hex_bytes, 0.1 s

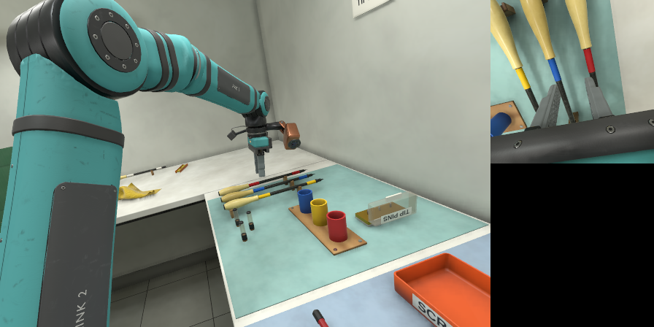R -3 274 820, -10 99 -5, -19 3 98, 36. Base. Camera 1092, -6 28 96, 98 20 0

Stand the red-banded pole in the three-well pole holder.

84785680E7FE8487DEAB9800800800
